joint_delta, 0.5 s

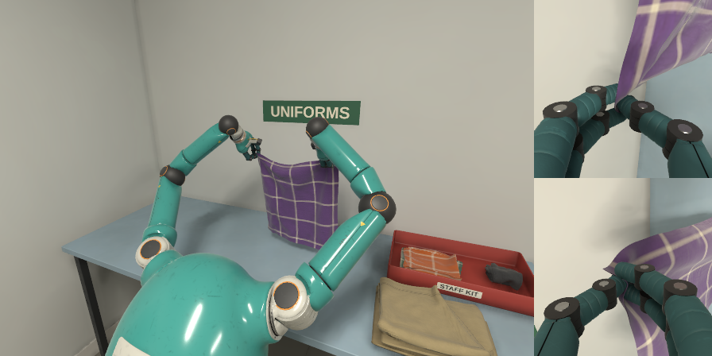R joints 157 65 -69 83 81 -96 -130, 614 -168 438, 77 2 -64, -64 1 -77, 0, tips 0 -3 146, 12 1 147, -12 6 147. L joints 152 63 -61 84 -104 101 -130, 610 158 436, 77 0 -64, -64 1 -77, 0, tips 0 4 146, 12 -5 147, -12 -2 147. Torso joints 305. Base. Camera -442 -457 735, 84 45 -32, 46 -89 -3

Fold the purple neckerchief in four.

R500500500500500500500501t500517491i500487493m500486493 Lt500485493i500512495m500511495 B500500500
